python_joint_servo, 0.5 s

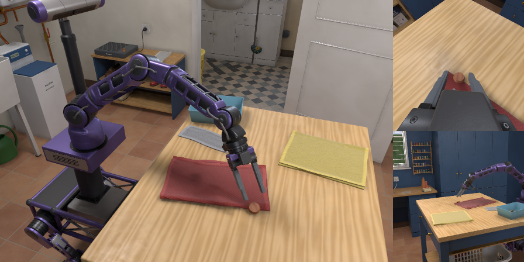R joints -11 50 -32 64 11 38 40, 759 -145 939, 48 -34 -81, -73 -67 -15, 50. Torso joints 23. Camera 837 -842 1626, -29 78 -56, 94 35 0
arm.servo_j([-0.189, 0.871, -0.561, 1.123, 0.184, 0.667, 0.692])
arm.gripper.move(0.050)
torso.move(0.023)

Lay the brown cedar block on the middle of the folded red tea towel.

arm.servo_j([-0.116, 1.034, -0.617, 0.764, 0.236, 1.076, 0.983])
arm.gripper.move(0.061)
